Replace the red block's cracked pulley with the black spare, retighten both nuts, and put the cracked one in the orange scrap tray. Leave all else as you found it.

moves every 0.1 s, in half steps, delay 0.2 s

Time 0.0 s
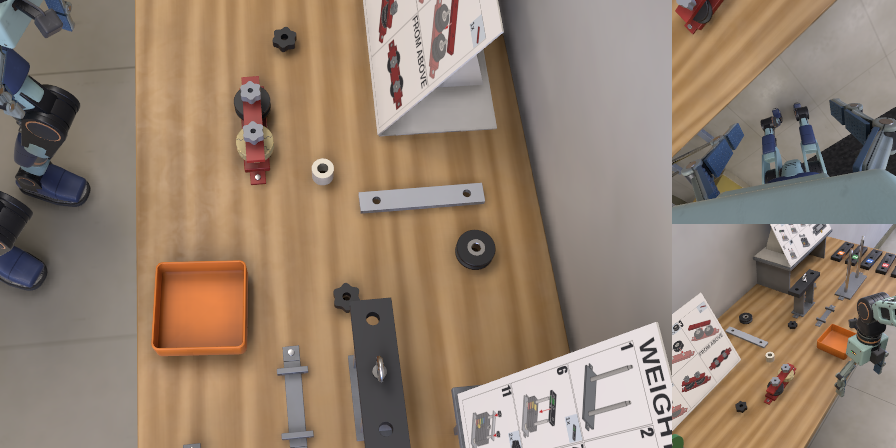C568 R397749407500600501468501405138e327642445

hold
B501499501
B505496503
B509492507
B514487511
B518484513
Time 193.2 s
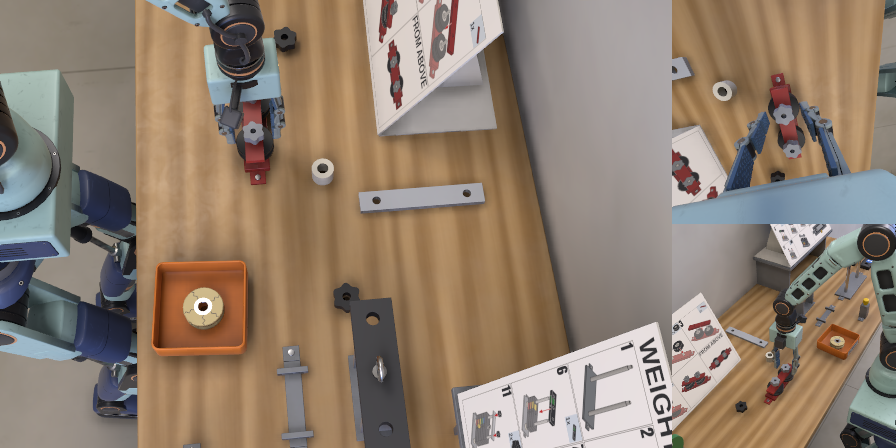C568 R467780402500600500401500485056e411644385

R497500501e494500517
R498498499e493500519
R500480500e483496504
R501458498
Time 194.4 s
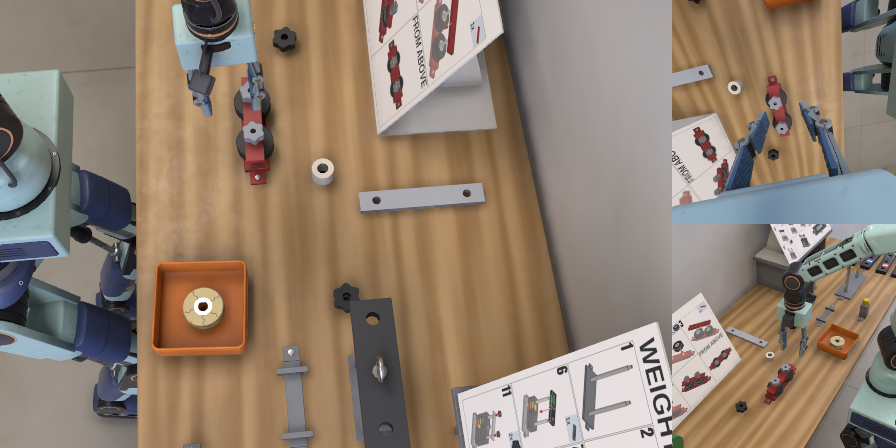C568 R461754399500600501401501485056e389639374

R500500500
hold
hold
hold
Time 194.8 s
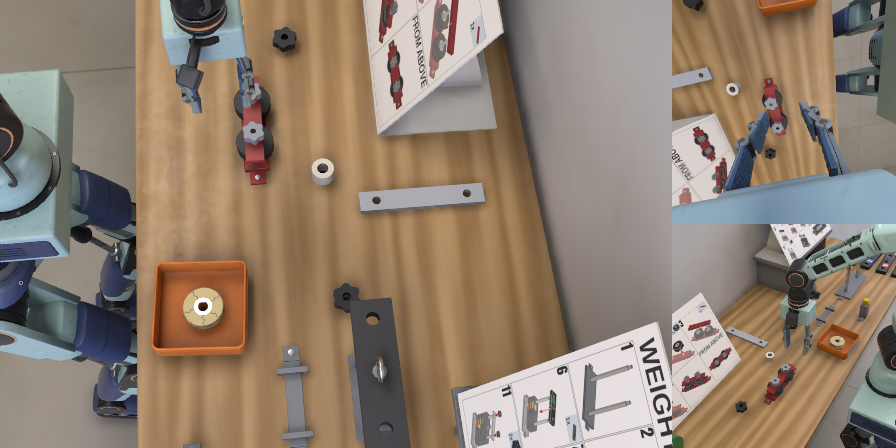C568 R459752399500600500401500485056e386639372

hold
hold
hold
hold
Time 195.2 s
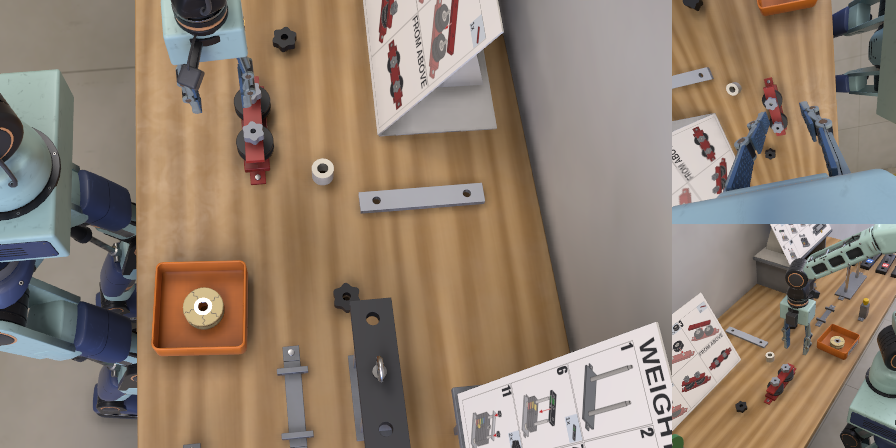C568 R459752399500600500401500485056e386639373

hold
hold
hold
hold
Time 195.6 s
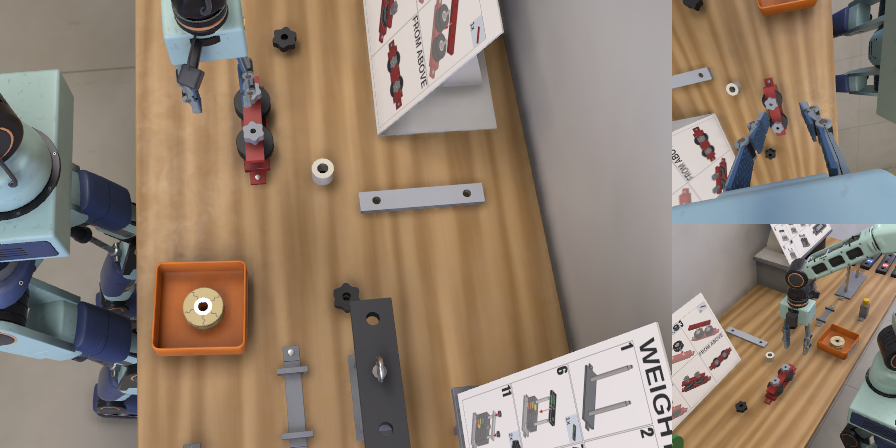C568 R459752399500600500401500485056e386639373

done
